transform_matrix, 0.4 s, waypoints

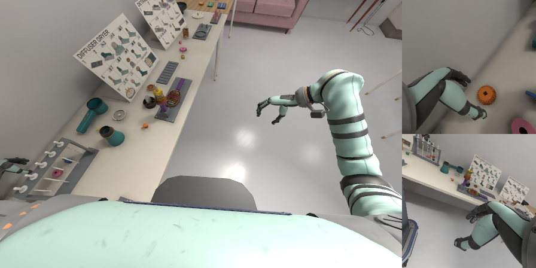R 402 -223 202, -22 16 -96, 57 82 1, 48, tips 13 9 104, 18 69 105, 3 70 105. L 185 753 58, 18 -11 -98, -53 -85 0, 66, tips 13 0 105, 18 -78 106, 3 -79 106. Base. Camera 94 6 629, 46 3 -89, 7 -100 0
right matrix: -0.790 0.573 -0.218 0.402 0.550 0.820 0.160 -0.223 0.270 0.007 -0.963 0.202; gripper: 0.048; thumb: 0.013 0.009 0.104; index: 0.018 0.069 0.105; middle: 0.003 0.070 0.105
left matrix: 0.829 -0.529 0.179 0.185 -0.517 -0.849 -0.111 0.753 0.211 -0.001 -0.978 0.058; gripper: 0.066; thumb: 0.013 0.000 0.105; index: 0.018 -0.078 0.106; middle: 0.003 -0.079 0.106
base: 0.000 0.000 0.000

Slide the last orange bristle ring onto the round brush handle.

right matrix: -0.790 0.573 -0.218 0.402 0.550 0.820 0.160 -0.224 0.270 0.007 -0.963 0.202
left matrix: 0.830 -0.529 0.179 0.207 -0.517 -0.849 -0.111 0.747 0.211 0.000 -0.978 0.013; thumb: 0.013 -0.001 0.105; index: 0.018 -0.077 0.106; middle: 0.003 -0.078 0.106
